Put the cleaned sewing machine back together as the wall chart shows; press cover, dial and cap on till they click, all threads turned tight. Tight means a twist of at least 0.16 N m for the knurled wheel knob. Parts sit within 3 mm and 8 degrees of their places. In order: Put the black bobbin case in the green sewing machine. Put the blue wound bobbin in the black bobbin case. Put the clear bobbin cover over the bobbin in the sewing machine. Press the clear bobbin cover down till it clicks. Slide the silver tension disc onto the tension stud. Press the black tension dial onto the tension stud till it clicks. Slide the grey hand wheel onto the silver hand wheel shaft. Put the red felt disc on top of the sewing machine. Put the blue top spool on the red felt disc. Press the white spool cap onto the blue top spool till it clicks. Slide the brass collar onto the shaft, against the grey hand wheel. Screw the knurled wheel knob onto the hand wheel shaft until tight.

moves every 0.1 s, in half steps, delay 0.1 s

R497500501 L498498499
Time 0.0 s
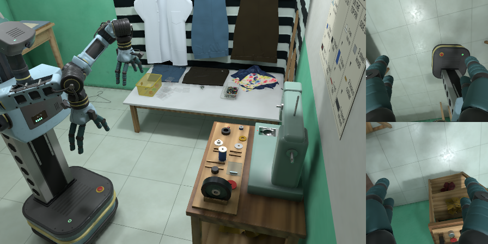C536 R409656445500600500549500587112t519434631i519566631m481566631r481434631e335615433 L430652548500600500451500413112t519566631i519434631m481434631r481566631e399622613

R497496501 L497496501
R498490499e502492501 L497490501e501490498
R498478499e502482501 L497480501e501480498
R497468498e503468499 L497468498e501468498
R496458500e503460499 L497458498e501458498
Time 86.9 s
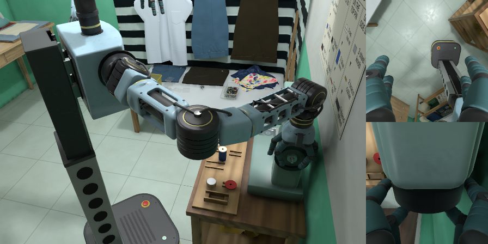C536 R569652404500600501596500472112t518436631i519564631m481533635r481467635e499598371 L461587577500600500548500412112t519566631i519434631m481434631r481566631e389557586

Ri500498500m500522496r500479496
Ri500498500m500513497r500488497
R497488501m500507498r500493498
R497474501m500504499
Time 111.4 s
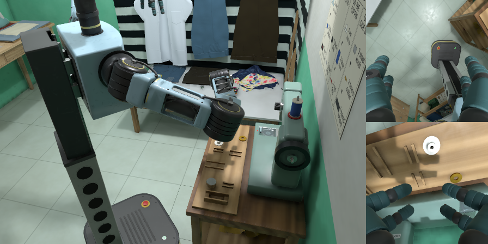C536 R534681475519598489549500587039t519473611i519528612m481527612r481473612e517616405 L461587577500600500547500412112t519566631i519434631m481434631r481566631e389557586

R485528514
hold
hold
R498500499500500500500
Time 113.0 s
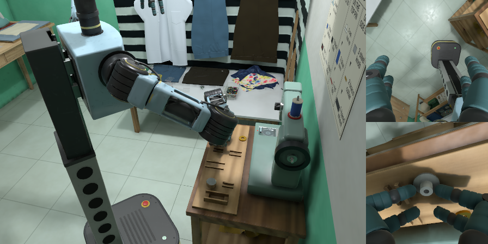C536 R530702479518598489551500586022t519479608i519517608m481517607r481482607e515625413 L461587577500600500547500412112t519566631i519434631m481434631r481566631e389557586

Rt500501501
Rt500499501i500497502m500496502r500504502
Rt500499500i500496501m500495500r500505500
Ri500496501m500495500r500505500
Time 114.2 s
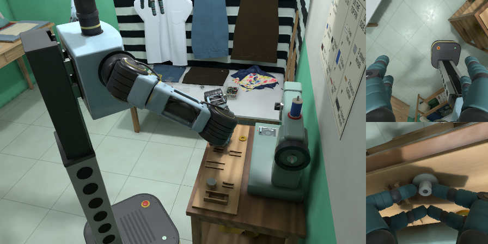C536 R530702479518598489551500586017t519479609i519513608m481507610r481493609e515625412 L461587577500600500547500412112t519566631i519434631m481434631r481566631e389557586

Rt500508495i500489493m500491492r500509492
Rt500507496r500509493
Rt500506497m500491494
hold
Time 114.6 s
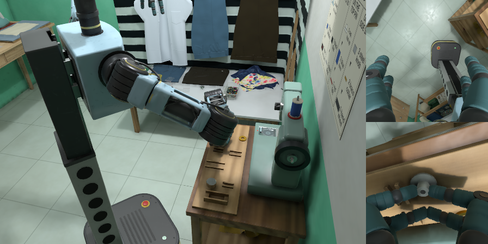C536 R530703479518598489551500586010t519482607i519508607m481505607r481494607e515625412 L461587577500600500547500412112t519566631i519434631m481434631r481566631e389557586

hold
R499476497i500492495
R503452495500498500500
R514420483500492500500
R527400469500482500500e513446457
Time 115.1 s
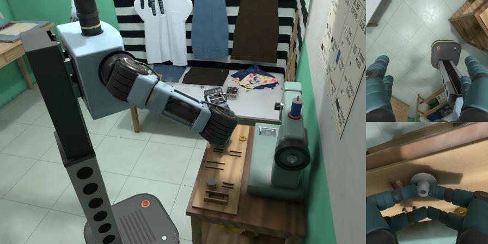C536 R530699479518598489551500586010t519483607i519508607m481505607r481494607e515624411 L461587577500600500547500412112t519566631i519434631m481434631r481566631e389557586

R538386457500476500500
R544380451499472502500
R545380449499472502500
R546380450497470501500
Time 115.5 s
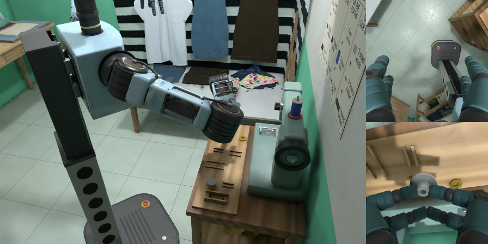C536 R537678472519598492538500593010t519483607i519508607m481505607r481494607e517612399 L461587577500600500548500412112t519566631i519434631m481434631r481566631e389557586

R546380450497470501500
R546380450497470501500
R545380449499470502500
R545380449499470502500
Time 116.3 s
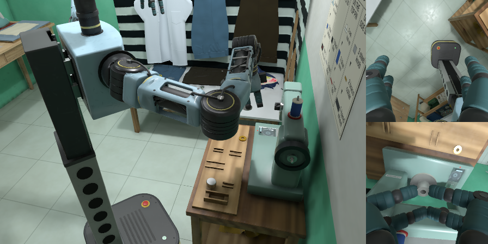C536 R552639456520598498504501600009t519483607i519508607m481505607r481494607e513598387 L461587577500600500547500412112t519566631i519434631m481434631r481566631e389557586

R567400450500470500500
R586418454500470500500
R605448456498472499500
R616474462498478499500
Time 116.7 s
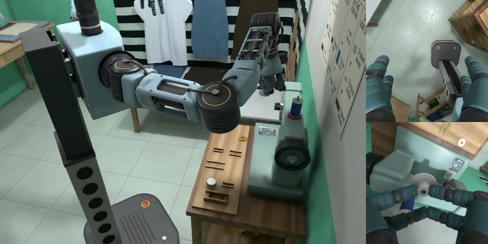C536 R566619446519598502484501599009t519483607i519508607m481505607r481494607e514592388 L461587577500600500547500412112t519566631i519434631m481434631r481566631e389557586

R605496468498486499500
R583506475
R548508484497498496500
R520504493
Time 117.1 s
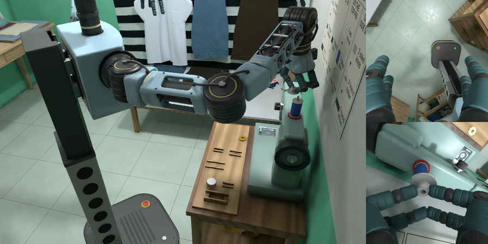C536 R583618441518598503476501597009t519483607i519508607m481505607r481494607e517591394 L461587577500600500547500412112t519566631i519434631m481434631r481566631e389557586

hold
hold
hold
hold
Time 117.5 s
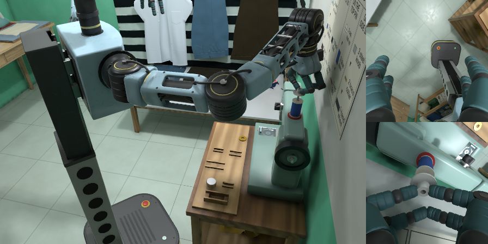C536 R585619441519598503476502597009t519483607i519508607m481505607r481494607e517591395 L461587577500600500547500412112t519566631i519434631m481434631r481566631e389557586

hold
hold
R497498501
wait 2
R498502499
R498506499503500499500
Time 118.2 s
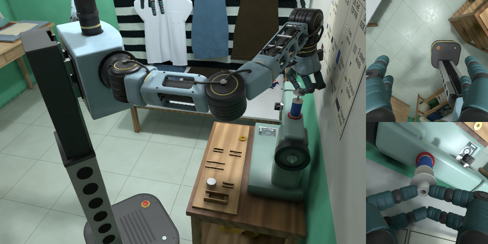C536 R585619441519598502476502597009t519483607i519508607m481505607r481494607e517591395 L461587577500600500547500412112t519566631i519434631m481434631r481566631e389557586

R497510498
R496512500
R496512500502500501500
R498512499
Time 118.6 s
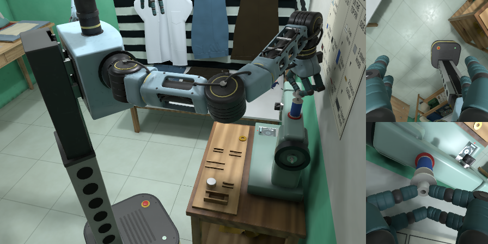C536 R585621441519598504476501597009t519483607i519508607m481505607r481494607e517592394 L461587577500600500547500412112t519566631i519434631m481434631r481566631e389557586

R498512499
R498512499
R498512499
R498512499
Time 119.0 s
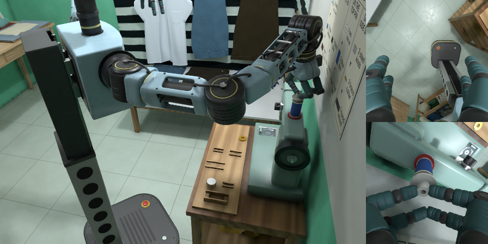C536 R585623441519598504476501597009t519483607i519508607m481505607r481494607e517593393 L461587577500600500547500412112t519566631i519434631m481434631r481566631e389557586

R498512499
R498512499
R497508501
hold
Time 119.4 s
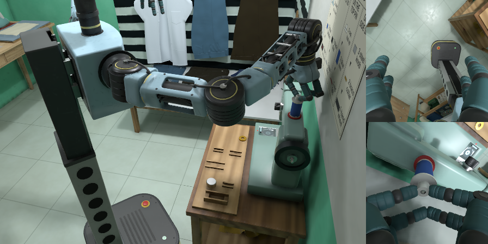C536 R585625441519598504476501597009t519483607i519508607m481505607r481494607e516593393 L461587577500600500547500412112t519566631i519434631m481434631r481566631e389557586

R498498499
hold
hold
hold
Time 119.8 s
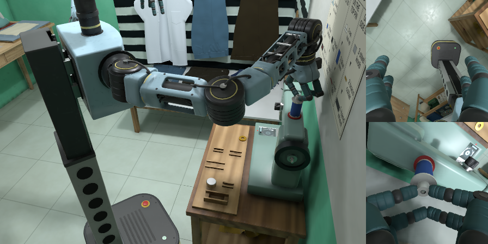C536 R585625441519598504476501597009t519483607i519508607m481505607r481494607e517593393 L461587577500600500547500412112t519566631i519434631m481434631r481566631e389557586

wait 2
R497504501t500507497i500490492m500490492r500510492
R497508501t500509495i500487489m500487489r500513489
R497512501
R497518501t500509495r500514489
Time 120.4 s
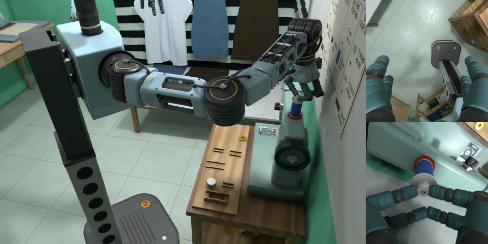C536 R585625441519598504476501597009t519483607i519508606m481505607r481495607e517593393 L461587577500600500547500412112t519566631i519434631m481434631r481566631e389557586

R498522499
R498524499
hold
hold
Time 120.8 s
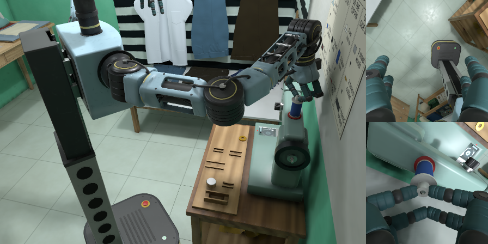C536 R585625441519598504476501597009t518483607i519508606m481505607r481495607e517593393 L461587577500600500547500412112t519566631i519434631m481434631r481566631e389557586

R499512502t500507496i500490493m500489491r500511491
R499500502t500503499i500497498m500496497r500504497
R499498502t500499500i500501500m500501500r500499500
R498498499502500497500t500497500i500503500m500503500r500497500
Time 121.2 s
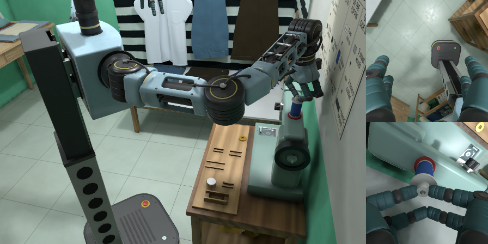C536 R585625441518598503475501597009t518483607i519508606m481505608r481495608e517593394 L461587577500600500547500412112t519566631i519434631m481434631r481566631e389557586

Rt500495500i500505499m500505499r500495499
R497496501501502498500t500491504i500515501m500517500r500483500
R492484502500506500500t500490505i500514502m500516501r500484501
R482470504502516501500t500490506i500510502
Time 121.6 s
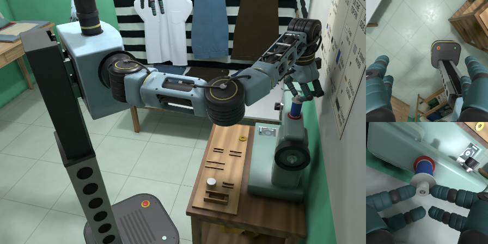C536 R584625441519598504476501597025t518476609i519518607m481516608r481484608e517593393 L461587577500600500548500412112t519566631i519434631m481434631r481566631e389557586

R460468510507534504500t500496503i500504502m500506501
R437474515509554508500t500502498i500502501
R422488520511566509500t500504497
R417500522510572510500t500504497
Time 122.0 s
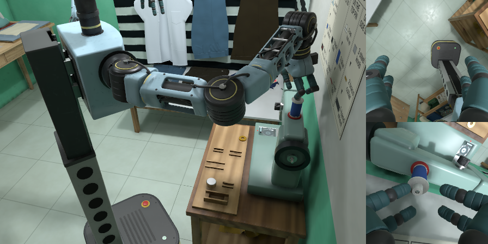C536 R577620443517598503498497600035t518473612i519524609m481524609r481476609e515593391 L461587577500600500547500412112t519566631i519434631m481434631r481566631e389557586

R417512525509574512500
R419518526511576513500
R423526528509576512500e491504483
R425532531509576512500
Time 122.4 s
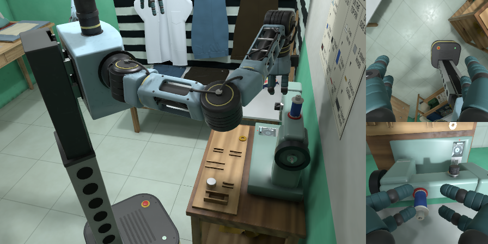C536 R565621447513599502537493593033t518475610i519525609m481524609r481476609e514594388 L461587577500600500547500412112t519566631i519434631m481434631r481566631e389557586

R429538536508576511500
R436544540507576513500
R444550542505576512500
R453556542505574512500
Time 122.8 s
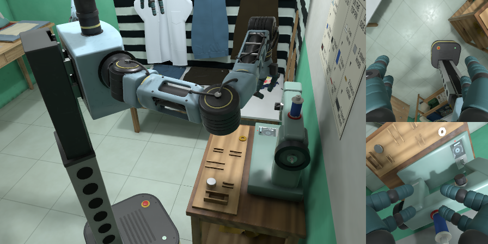C536 R553628453509600502575492566033t518476610i519525609m481524609r481476609e513595387 L461587577500600500547500412112t519566631i519434631m481434631r481566631e389557586

R462560543503574511500
R469564542504576509500
R476568542501576510500
R481572542501576510500
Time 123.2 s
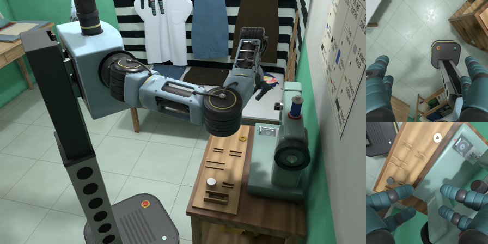C536 R546638460503600501596497527033t518476610i519525609m481524609r481476609e515599391 L461587577500600500547500412112t519566631i519434631m481434631r481566631e389557586

R483574543500576509500
R483574543498576508500e511526534
R483572543498574508500
R484572541498574508500
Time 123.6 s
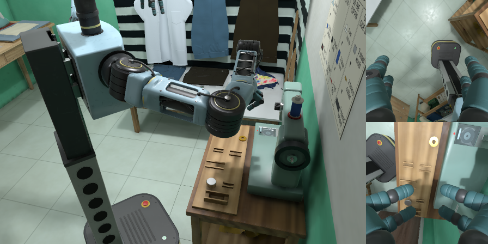C536 R543651468497600501598503481033t518476610i519525609m481524609r481476609e517604396 L461587577500600500547500412112t519566631i519434631m481434631r481566631e389557586

R484572541496574507500
R484572541496576507500
R485574542493576508500
R486574541493576508500
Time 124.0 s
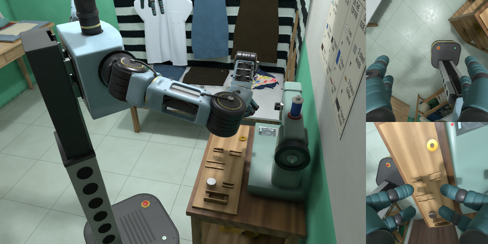C536 R540664476492600500579506440033t518476610i519525609m481524609r481476609e518610403 L461587577500600500547500412112t519566631i519434631m481434631r481566631e389557586

R494572540492574507500
R503570536492574507500
R517566530492574507500e499526550
R529564526492572507500
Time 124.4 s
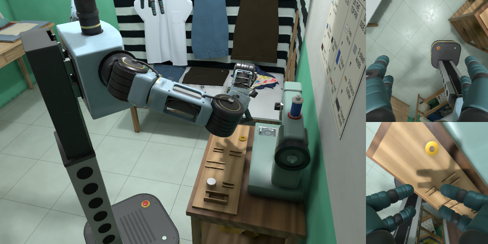C536 R539678484486599500539505408033t518476610i519525609m481524609r481476609e518618414 L461587577500600500547500412112t519566631i519434631m481434631r481566631e389557586

R536554518491564504500
R534544512491552504500
R522526506495534502500
R511512501
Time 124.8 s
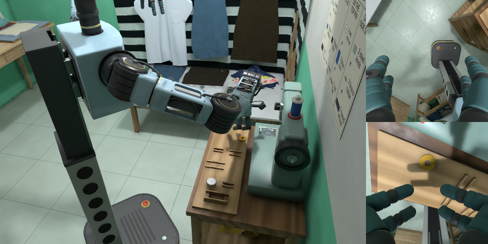C536 R545687487483598500506501400033t518476610i519525609m481524609r481476609e518620420 L461587577500600500547500412112t519566631i519434631m481434631r481566631e389557586

hold
hold
hold
hold
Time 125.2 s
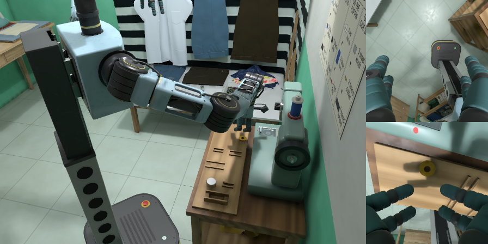C536 R546689487483598500498500400033t518476610i519525609m481524609r481476609e518621422 L461587577500600500547500412112t519566631i519434631m481434631r481566631e389557586

hold
R499498497
R500498496
hold
R499498497
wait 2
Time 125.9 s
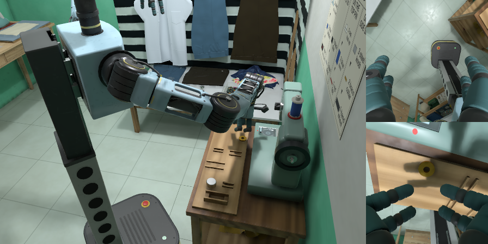C536 R546689487483598500498500400033t518476610i519525609m481524609r481476609e518621422 L461587577500600500547500412112t519566631i519434631m481434631r481566631e389557586

R498516499
R498536499
R498554499
R497560501
R497556498
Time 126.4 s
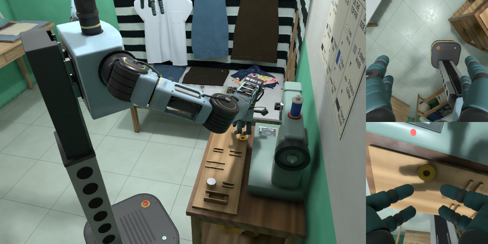C536 R546694487482598500498500400033t518476610i519525609m481524609r481476609e517623423 L461587577500600500547500412112t519566631i519434631m481434631r481566631e389557586

R498544499
R497528498501500498500
R498512499
hold
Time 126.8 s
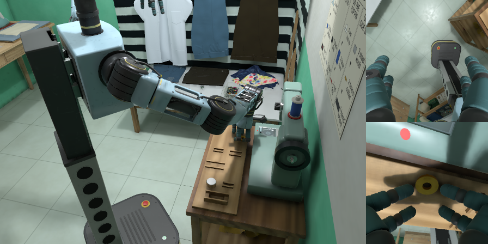C536 R546702487482598500499500400033t518476610i519525609m481524609r481476609e515626426 L461587577500600500547500412112t519566631i519434631m481434631r481566631e389557586

hold
Rt500505500i500494500m500494500r500506500
Rt500511500i500488500m500488500r500512500
Rt500508500i500493500m500493500r500507500
